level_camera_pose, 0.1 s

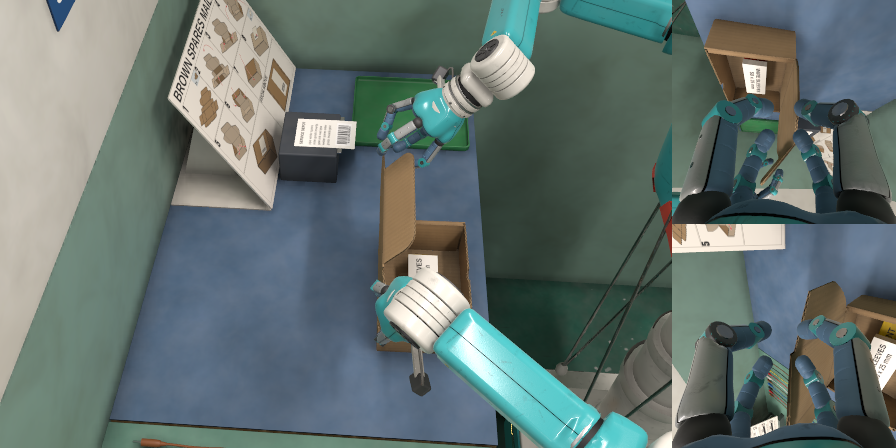R 88 808 828, -69 73 -1, 49 45 -75, 36, tips 0 -24 123, 25 0 123, 0 25 123, -25 0 123. L 88 828 539, -3 84 54, -64 40 -66, 29, tips 0 22 123, 21 0 123, 0 -21 123, -22 0 123. Base. Camera 1821, 0 77 64, 100 0 0
R522702457431573499549545425036t500500500i500500500m500500500r500500500 L522707385497584554436540434029t500500500i500500500m500500500r500500500 B500500500

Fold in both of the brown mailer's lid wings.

R521703465456587477564512424029t500502500i497500500m500497500r503500500 L518706386495585553438539432030
